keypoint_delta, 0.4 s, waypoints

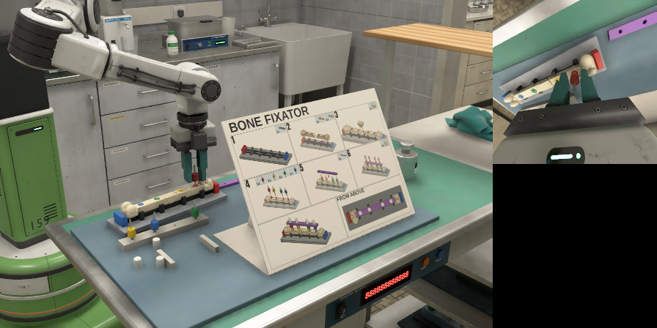R -123 516 1193, 0 100 -1, 90 1 43, 25. Base. Camera 599, 0 38 93, 100 0 0

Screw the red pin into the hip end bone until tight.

R500500500521500510480500490 B500500500
